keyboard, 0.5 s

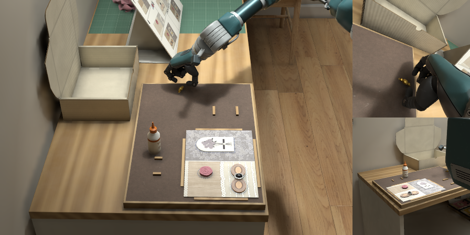R -8 1013 1401, 0 100 1, -90 -1 43, 18, tips 17 24 106, 17 70 108, 6 43 74, -10 40 66, -22 39 60. Base. Camera 1833, -2 63 77, 100 3 0

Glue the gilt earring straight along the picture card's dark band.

> a3 f9 s6 k1 x4 thumb 0 0 1 index 0 -1 0 middle 0 0 1 little 0 1 0
